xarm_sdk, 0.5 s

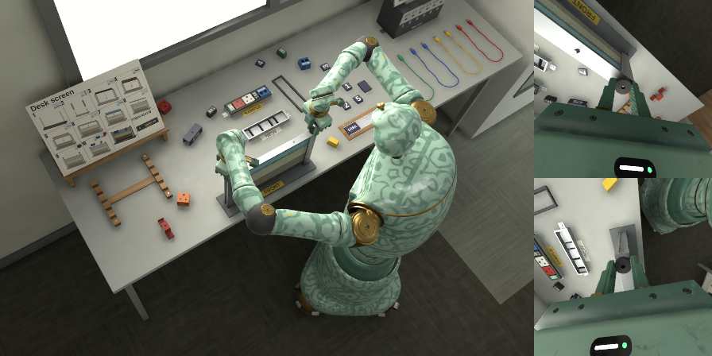R 391 -106 1004, 0 -1 -100, -91 41 0, 26. L 552 217 1006, 0 0 -100, 2 100 0, 25. Base. Camera 117 964 2642, 17 -43 -88, -86 -50 8
right.set_servo_cartesian([391.0, -105.8, 1003.9, -179.9, -0.4, -114.2])
right.set_gripper_position(201)
left.set_servo_cartesian([552.1, 217.3, 1005.5, -180.0, 0.0, 178.8])
left.set_gripper_position(194)
base.move(0.0, 0.0, 0.0)

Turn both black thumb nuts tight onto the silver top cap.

right.set_servo_cartesian([391.1, -106.4, 1003.3, -180.2, 0.1, -55.1])
right.set_gripper_position(294)
left.set_servo_cartesian([551.8, 216.5, 1005.1, -179.7, -0.3, 237.8])
left.set_gripper_position(294)
base.move(0.0, -0.1, 0.0)
